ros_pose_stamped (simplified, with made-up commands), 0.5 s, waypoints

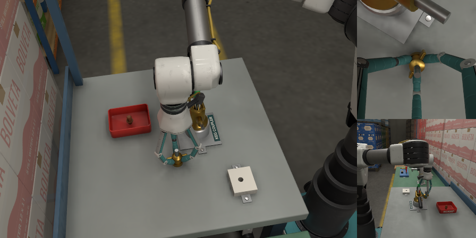R 519 -62 25, 0 0 -100, 0 100 0, 20, tips 0 -16 198, 14 8 198, -15 9 198. Camera 596 476 814, -10 -64 -76, -98 20 -3
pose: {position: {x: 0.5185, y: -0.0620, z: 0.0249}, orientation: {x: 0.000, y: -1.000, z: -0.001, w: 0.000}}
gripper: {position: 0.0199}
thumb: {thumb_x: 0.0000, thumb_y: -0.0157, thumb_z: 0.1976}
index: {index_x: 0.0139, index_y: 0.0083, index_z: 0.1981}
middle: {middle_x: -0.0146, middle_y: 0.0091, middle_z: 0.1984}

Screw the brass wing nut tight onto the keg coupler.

pose: {position: {x: 0.5043, y: -0.0792, z: 0.1066}, orientation: {x: 0.000, y: -1.000, z: -0.001, w: 0.000}}
gripper: {position: 0.0054}
thumb: {thumb_x: 0.0000, thumb_y: -0.0047, thumb_z: 0.1947}
index: {index_x: -0.0012, index_y: -0.0002, index_z: 0.1931}
middle: {middle_x: 0.0024, middle_y: -0.0018, middle_z: 0.1924}
